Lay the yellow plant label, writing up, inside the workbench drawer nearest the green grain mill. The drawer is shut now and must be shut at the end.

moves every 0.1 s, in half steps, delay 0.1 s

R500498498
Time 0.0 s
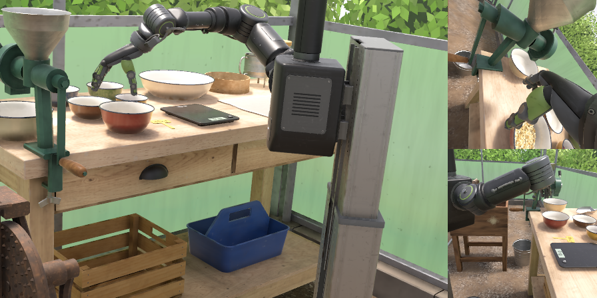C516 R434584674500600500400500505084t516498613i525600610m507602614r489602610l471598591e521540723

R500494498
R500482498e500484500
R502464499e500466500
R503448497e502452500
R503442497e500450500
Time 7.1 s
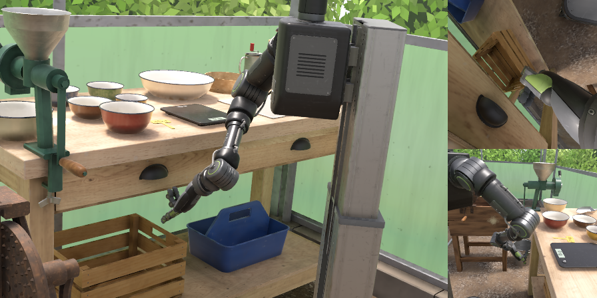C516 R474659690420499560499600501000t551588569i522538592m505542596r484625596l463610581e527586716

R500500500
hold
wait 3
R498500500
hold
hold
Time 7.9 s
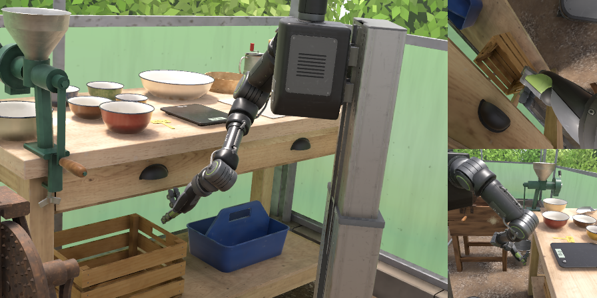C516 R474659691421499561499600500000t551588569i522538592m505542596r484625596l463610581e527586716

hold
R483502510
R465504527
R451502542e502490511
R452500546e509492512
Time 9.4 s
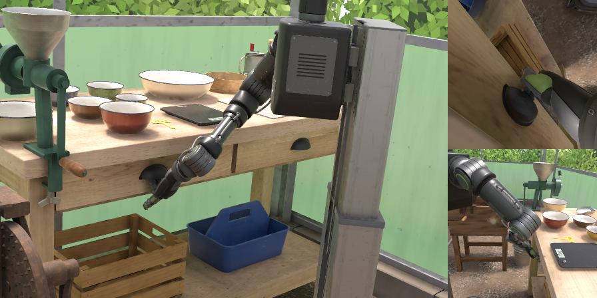C516 R459654705421500561500600500000t551588569i522538592m505542596r484625596l463610581e532582721

R515488481m500501501
R526494467m500501500
R540498454i500498498m501500500
R553502439i499495496m501499498
R576502413i499490490m501495494
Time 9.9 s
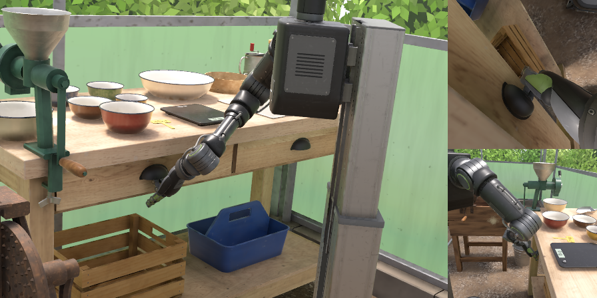C516 R463652700421499562499600501000t551588569i523543597m505545600r484625596l463610581e533583720

R592502394i498490489m501494492
R598502389i498490489m501492491e517544461
R595500391i498491488m500493490e519546455
R592500396i499491488m498493490e528550449
R592498398i499491488m498495491e546552443
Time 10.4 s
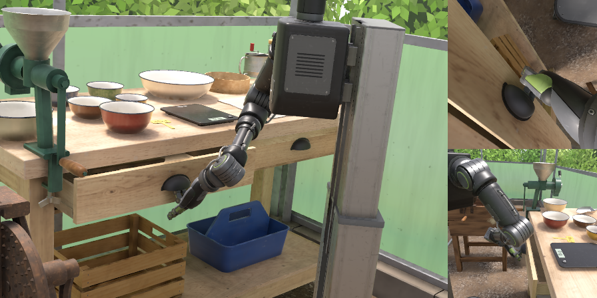C516 R482653679421499561499600501000t551588569i522539592m505541595r484625596l463610581e536592712

R592498396i500492489m497496493e564552435
R592496398m498498496e567546432
R580496412i500493492m499499499e557536439
R561498430i500494494m501501501e544524451
R539504458i499495495m502502503e528514468
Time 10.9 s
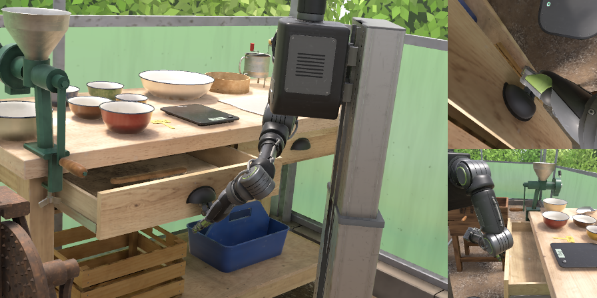C516 R498653661421499561499600500000t551588569i522537591m504541595r484625596l463610581e549602699

R521510478i499496496m501503504
R510522492i498497496m501503504
R505532497i498498496m500502502
R506536493i499500497m500499499
R509530486i500502498m500498498
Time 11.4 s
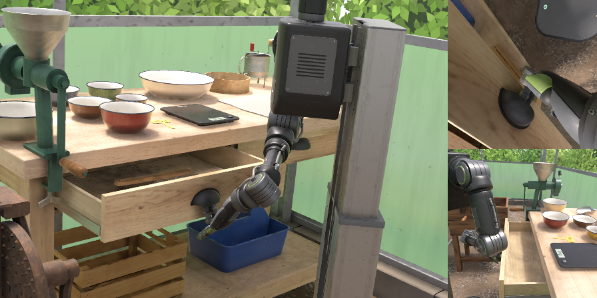C516 R500658660421500561500600500000t551588569i521536589m505544599r484625596l463610581e550603696

R520516476i501503502m500498498
R531506464i501502503
R542498452
R547492447
R537490455
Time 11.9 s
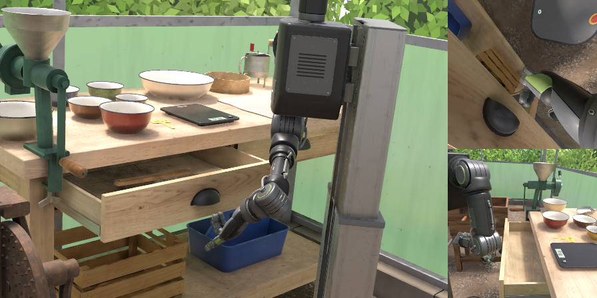C516 R508660651421500561500600500000t551588569i522539591m506543597r484625596l463610581e553605689

R523490471
R509492488
hold
hold
hold
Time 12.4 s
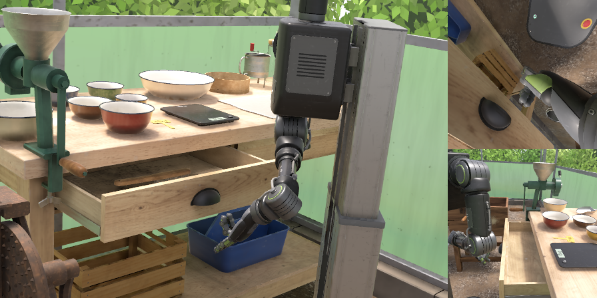C516 R511659647421500561500600500000t551588569i522539591m506542597r484625596l463610581e554605687

hold
Ri500500501r500503498
Rt508494505i501506508m500500498r499502498
Rt516474521i502525519m500500491r500480511l500495504
Rt506448537i499546519m500503482r501445510l505466513
Rt476428541i495552509m501506481r504425485l509442499
Rt454433527i495538500m501507486r504442459l510443474
Rt460453510i495520496r503473459l505465467
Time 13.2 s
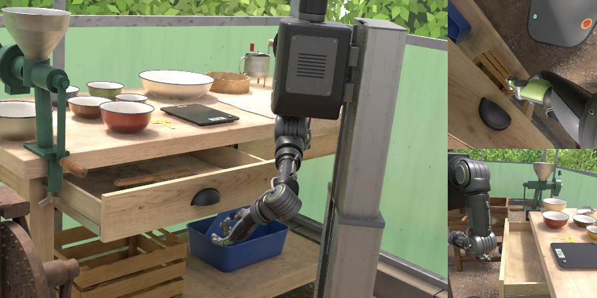C516 R511659647421500561500600500019t553532610i521587612m506546577r486560597l469565590e554605687

Rl505490477
Rt488490498m500501497l504500491
R499498498t493500499i499498500l502501496
R495490497499494504500t496508499i499493502
R491478496498484508500t499511495i500491498l500500499
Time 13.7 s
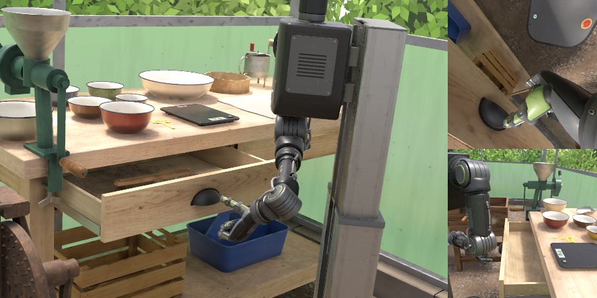C516 R511658647421500561500600500058t517500613i517598609m506550571r488547564l474544559e554605687

R483454494498468518500t501512490i501488491
R473432492496454526500t502513486i502488487
R467406492499438533500t501510495i501494498r500500499
R464392496502430537500t501514497i501490500m500500498r500500498l500500498
R467384502509426539500t500501496i500499496m500501500r500499500l500500499e469436608
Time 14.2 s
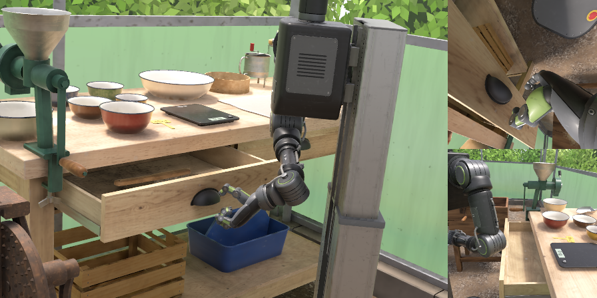C516 R505643645406485530482598494031t518519603i518582603m506550570r488547563l474544558e548599704

R467382509517426541500t500497496i500501494m500500501r500500501l500499500e472418611
R466388521529430542500t500495496i500504495r500500501l500500501
R461400536539436542500t500498498
R452420557553444539500
R444436573561452537500
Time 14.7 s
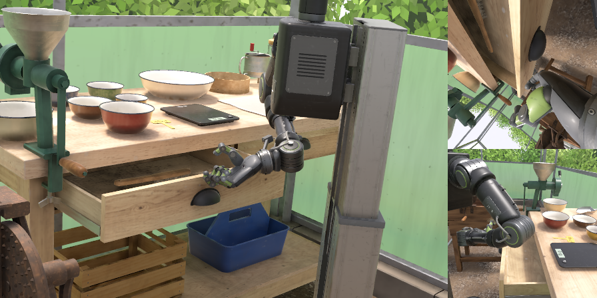C516 R497616648415456470455589495031t518519598i519581597m506550571r488546564l474544558e544574729

R440452589568460532500
R441462595574466527500
R444470600578470518500
R450474601582474511500e561378496
R456476603582478503500e559390483
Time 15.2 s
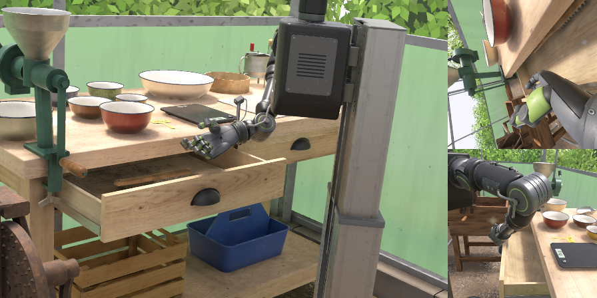C516 R484606669442473423434571525030t518519598i519581597m506550571r488546564l474544558e556541736

R462480600583480497500
R464484601583484489500
R468490601582486482500
R472496604580490475500
R470502604578492473500
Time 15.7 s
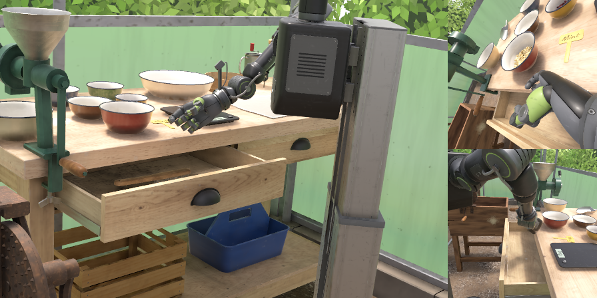C516 R475604694456535417431546556030t518519598i519581597m506550571r488546564l474544558e567523730

R465508605578494467500e501508502
R461508606578494465500
R455506605577498462500
R448506599577502462500
R448508591573506462500
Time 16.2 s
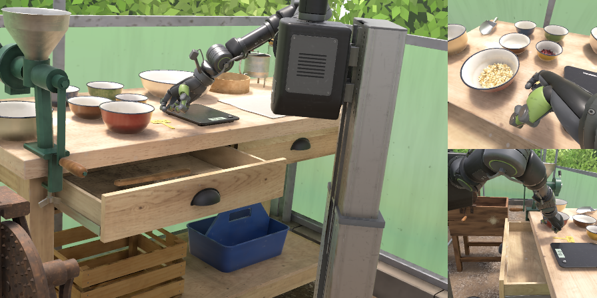C516 R467607721477587456437521575030t518519598i519581597m506550571r488546564l474544558e561529733

R453512579564510464500
R466524560550510471500
R476536540536510480500
R488538518519506488500
R495532503
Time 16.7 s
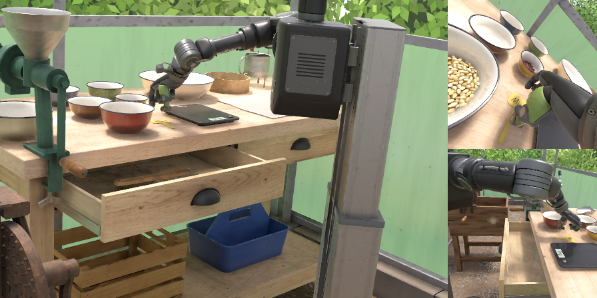C516 R458612738499600498446501584030t518519598i519581597m506550571r488546564l474544558e546545737

R500518498
hold
hold
R501500496
hold
hold
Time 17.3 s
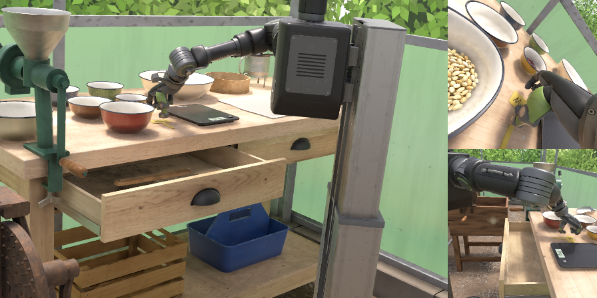C516 R458615738500600500446500584030t518519598i519581597m506550571r488546564l474544558e546546737

hold
R500502498
R499508498
R499510498
R499510498
R499510498
R500510498
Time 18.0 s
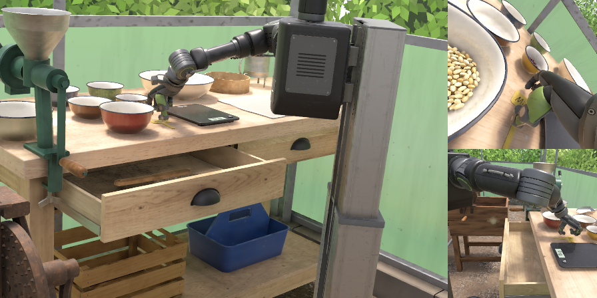C516 R457617738500600500446500584030t518519598i519581597m506550571r488546564l474544558e545547736

R500510498
R500510498
R500510498
R500510498
R500510498
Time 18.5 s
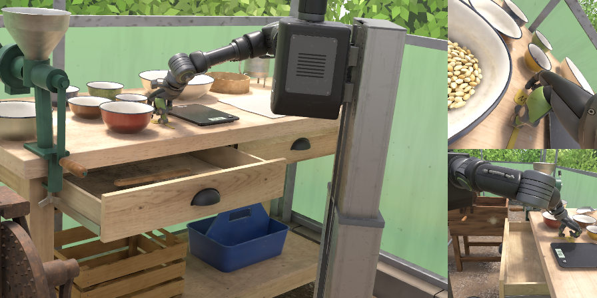C516 R457620738500600500446500584030t518519598i519581597m506550571r488546564l474544558e544548736

R500510498
R500498498
hold
hold
hold
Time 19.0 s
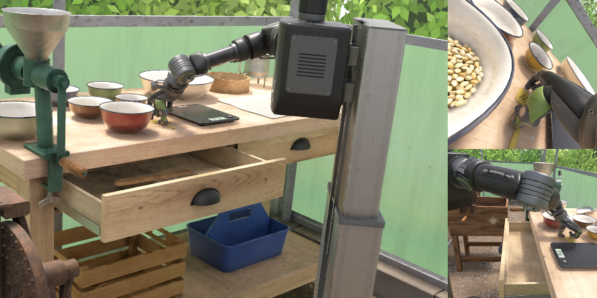C516 R457621738500600500446500584030t518519598i519581597m506550571r488546564l474544558e544549736

hold
hold
R500500500t500502500i500498501
R500502500t500505500i500495501
R500502498
Rt500504500i500495500
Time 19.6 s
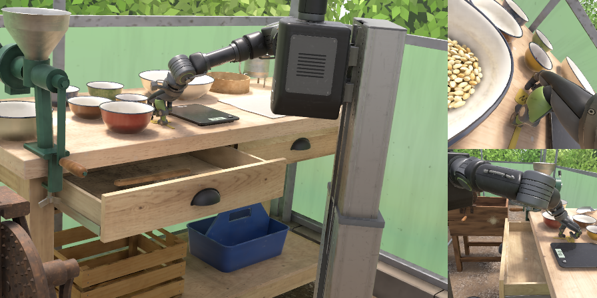C516 R457621739500600500446500584025t518523598i519578598m506550571r488546564l474544558e544549736

Rt500503500i500495500
Ri500495500
Rt500502500i500495500
Rt501503500i501495500
Rt500499499i500499499
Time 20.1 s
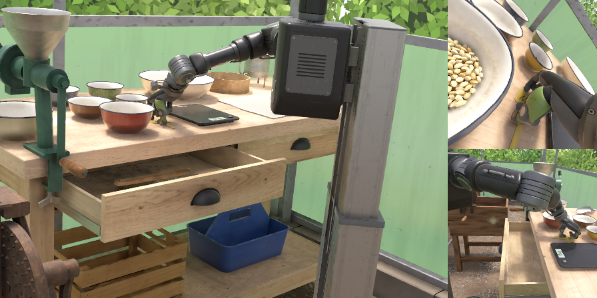C516 R457621738500600500446500584021t518525597i520573598m506550571r488546564l474544558e544549736

Rt501502499i501497499m500500498r500500499l500500499
Rt501504498i501496498m500499497r500500497l501500498
hold
R499496498i500494499m500500497l501500498
R498490500m500500497r500500498l500500498
R498482500r500500498l500500498
R500476498t500504498i501494498m500500497r500500498l500500498
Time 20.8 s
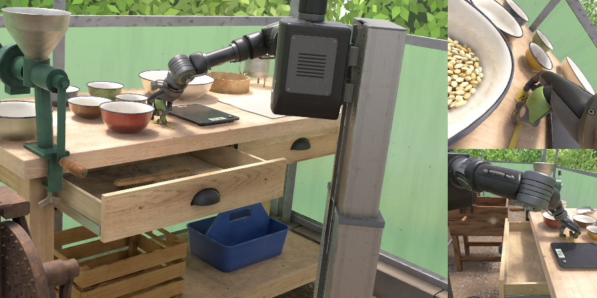C516 R457620738500600500446500584019t519526598i520573598m507549566r488546560l475544555e544548736

R501470496
R500468498m500500497r500500498l500500498
R500478498
hold
R500498498m500501498r500500498l500501499
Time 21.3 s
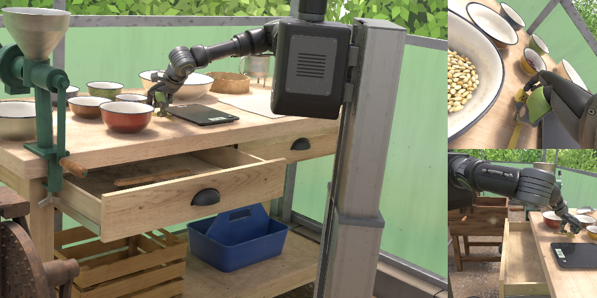C516 R457614738500600500446500584019t519526598i520573598m507549563r488546558l474544553e545546737

hold
hold
R509496490501498496500
R520494476500496492500
R538492453498492483500
R553490432495488476500
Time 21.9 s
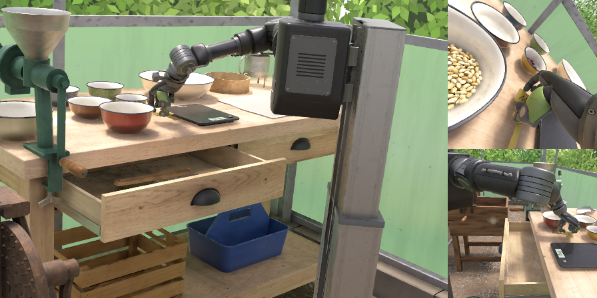C516 R461614734505600499444503583020t519526598i520573598m507550561r488546556l474545552e546545737

R568488411493484468500
R575488398492478465500
R571490387490472465500
R561494379487466468500
R539498369483458476500
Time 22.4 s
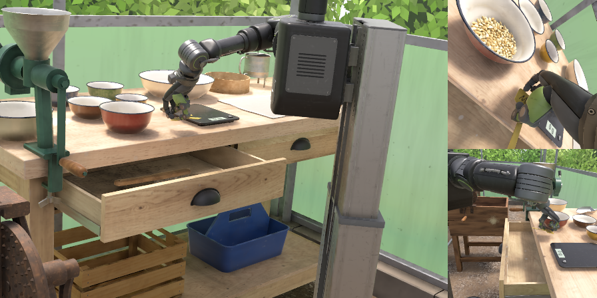C516 R478611710531595497432525569020t519526598i520573598m507550561r488546556l474545552e546545737

R515502366481450485500
R486512367480446497500
R464524372480444508500
R449534377481444518500e445562479
R441542384483444527500e454564475
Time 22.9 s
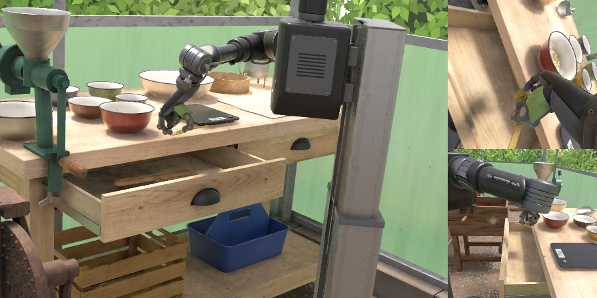C516 R475615679534594498410533529020t519526598i520573598m507550561r488546556l474545552e534557734

R440552387486444532500
R438560395489446537500
R439574410493450537500
R441590429498456536500
R455606457500470527500e490556465
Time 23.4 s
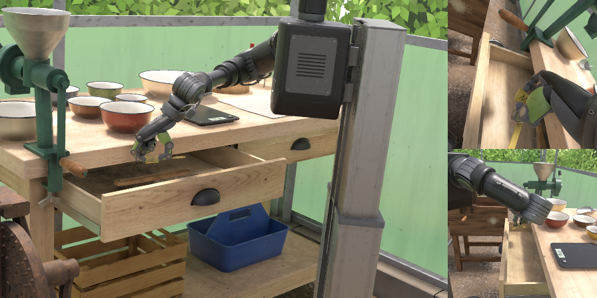C516 R459631656508600500401507485020t519526598i520573598m507550561r488546556l474545552e524571725

R474612480500484516500e499552469
R491602494t499503498r500501499l500501499e506542475
R498584500e505532479
R500564502
R500548502
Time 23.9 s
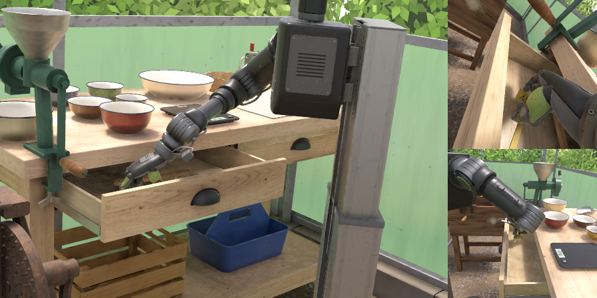C516 R456654653501600501402501478020t518526598i520573598m507550561r488547555l474546551e524581719

R502534500
R502526500
R500518498
R500510498
R500504498
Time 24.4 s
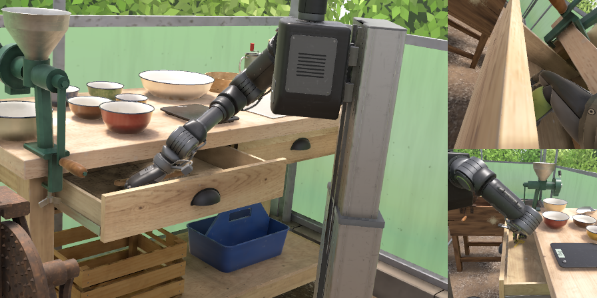C516 R456660653500600500402500479020t518526598i520573598m507550561r488547555l474546551e524583717

hold
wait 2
Rt500502499i500497499
Rt501500500i500499500
Rt500499500i500501500
Rt500498500i500502500
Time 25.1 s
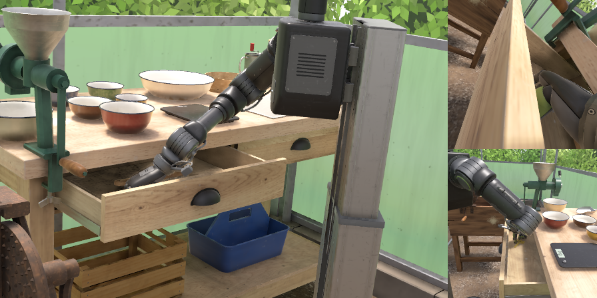C516 R456660654500600500402500479020t518526598i520574598m507550561r488547555l474546551e524583717

Rt500497500i500503500
Rt500495501i499506500m500499504r500499502l500499501
Rt500496500i499505499m500499506r500499505l500498504
Rm500500507r500500504l500499503
Rm500501505r500500503l500500504
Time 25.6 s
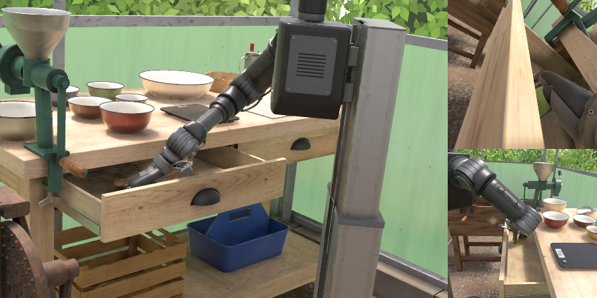C516 R456660654500600500402500479028t518521598i519580598m507549566r488546559l474544554e524583717

Rm500501504r500500502l500500503
Rr500500504l500499504
R500498498
R500492498
R500484498r500500501
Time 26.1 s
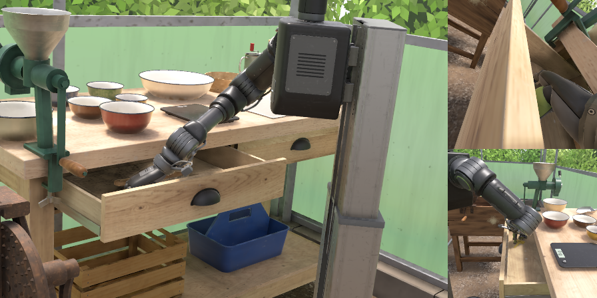C516 R456660654500600500402500479029t518520598i519580597m507550570r488546563l474544558e524582717

R500468498
R500446498
R500426498e503476521
R500412498e505472524
R500406498e501470523
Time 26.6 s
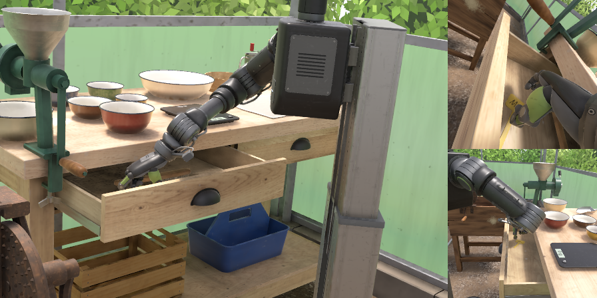C516 R456646654500600500402500479029t518520598i519580597m507550570r488546564l474544558e524578721

R500404498e497466520
R501420496e496472516
R499440496e498482510
R500466498e499490506
hold
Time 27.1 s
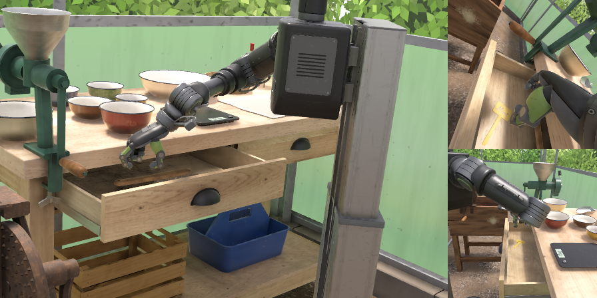C516 R456629653500600500402500479029t518520598i519580597m507550570r488546564l474544558e524572724

hold
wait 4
R501500496
hold
hold
hold
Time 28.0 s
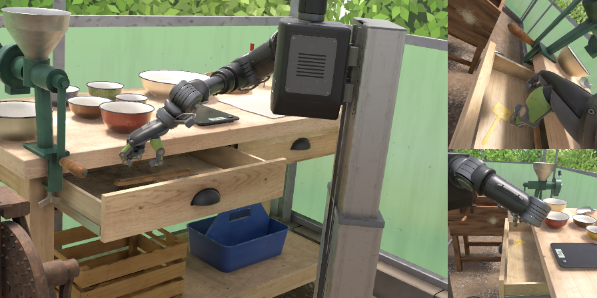C516 R456629653500600500402500479029t518520598i519580597m507550570r488546564l474544558e524572724

R507496487499500506500
R515492473498500510500
R531488448495502519500
R546484427494504527500
R568496409488510534500e516560465
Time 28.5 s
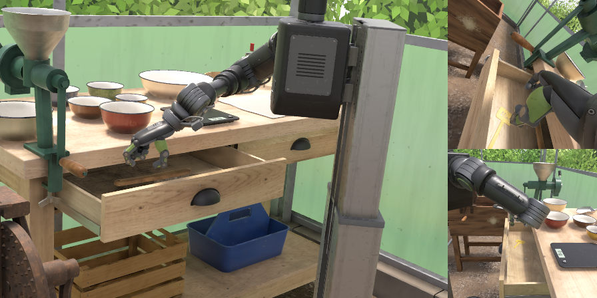C516 R461627645489599498403489480029t518520598i519580597m507550570r488546564l474544558e524575723

R582510404486520536500e524580448
R596536416484530531500e536592432
R602556433488538524500e545588422
R606572461491546512500e555578422
R606578484495552503500e558562425
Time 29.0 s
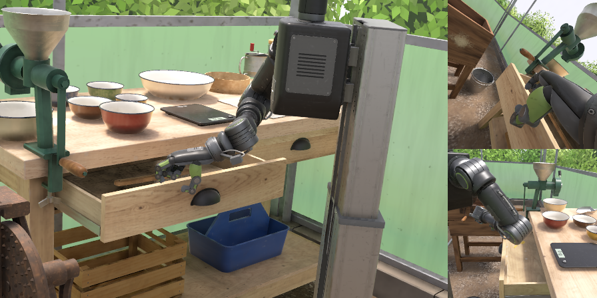C516 R483636627466594494406467507029t518520598i519580597m507550570r488546564l474544558e533595707

R605584506497556495500e563548433
R600584519500556490500e564536439
R597582533505560487500e563528443
R588576545510562484500e559520450
R558558559511554486500e542510471
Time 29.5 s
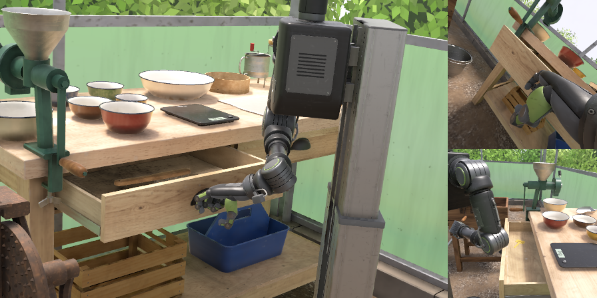C516 R507656633474596510419472551029t518520598i519580597m507550570r488546564l474544558e549604692

R525538569511542488500e524502495
R489518565506526491500
R469506554
R459500546
R454500549502500500500
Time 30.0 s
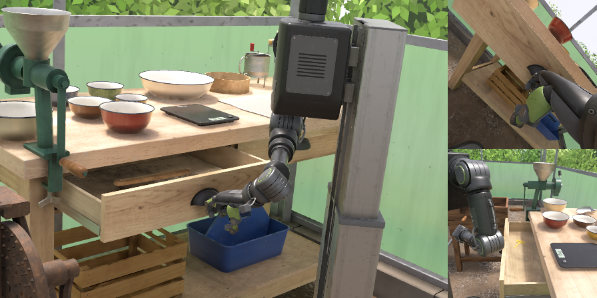C516 R508661646482597519428474565027t518520598i519577598m507550570r488546564l474544558e550603695

R443502561
R435502567i500505500e488480544
R424502579
R416502589i499506500
R407500598i499507499
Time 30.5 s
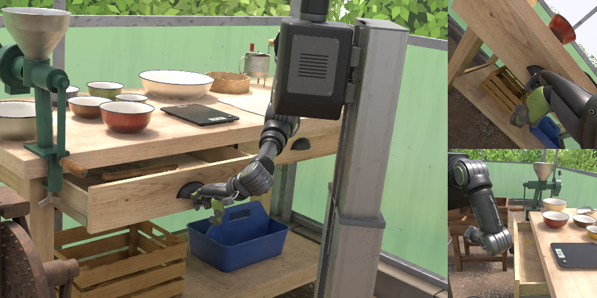C516 R495661661481596521429472564027t518520598i519577598m507550570r488546564l474544558e547598705

R405500599e479462557
R411500592i499507499e483464547
R419498582e485468538
R433496567
R447496553i500506499
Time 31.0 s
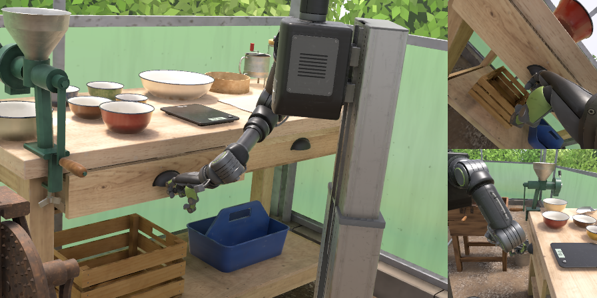C516 R479661679482596520429473565028t518520598i519580598m507550570r488546564l474544558e543591715

R455496543
R458496538
R459496536
R459496536
R459496536
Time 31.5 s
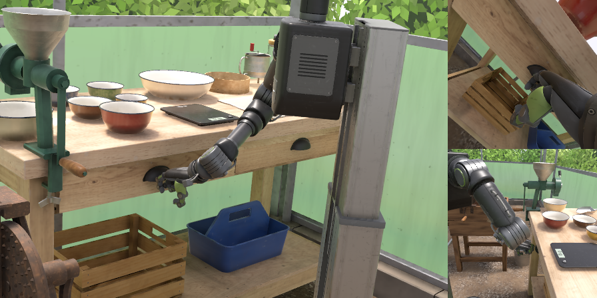C516 R472661686482596520429473565028t518520598i519580597m507550570r488546564l474544558e541589717

R461496534
R467496527
R469496526
R469496526
Ri499509499
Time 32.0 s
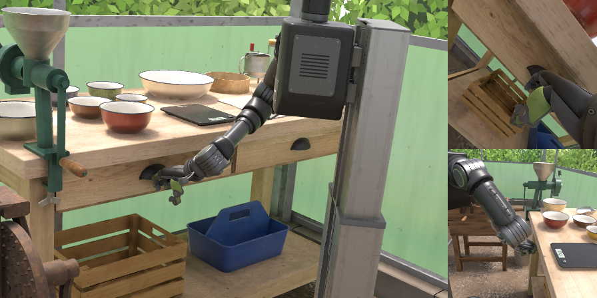C516 R470661689480596520429472564027t518520598i519577598m507550570r488546564l474544558e540588718

hold
Ri499511499
Ri499511498
R475498519t501497501i499516498
R484498509t500497501i498517498
R500496490t500497501i498517498e506502499
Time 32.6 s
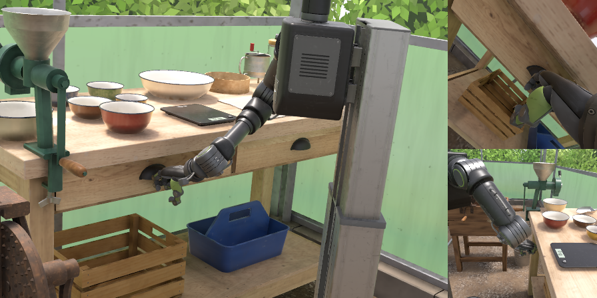C516 R470662689480596521429471565031t518518598i519581598m507550570r488546564l474544558e540588718

R522494466i499515498e512510493
R546496443
R567500423i500500501
R568498421i500491502
R562498428i501489502
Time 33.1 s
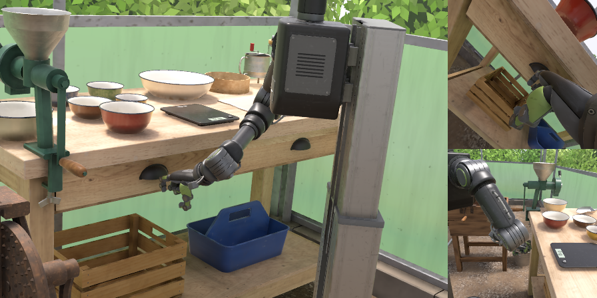C516 R481661676482596520429474565038t518517599i518591597m507550570r488546564l474544558e543592714

R546500445e515522473
R531500464
R517500479
hold
hold
